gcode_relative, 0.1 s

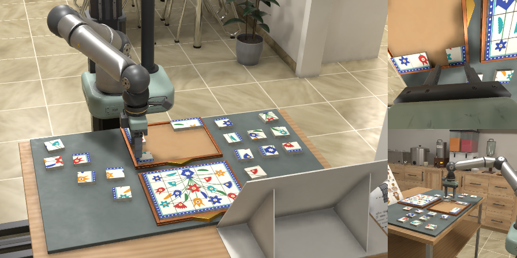R 613 -49 59, 0 0 -100, 100 -7 0, 58. Base. Camera 2057 -371 1069, -80 27 -54, 30 95 5

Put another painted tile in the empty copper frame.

G91 G1 X15.1 Y-19.2 Z-1.7 A0.0 B0.0 C-0.8 S58.1
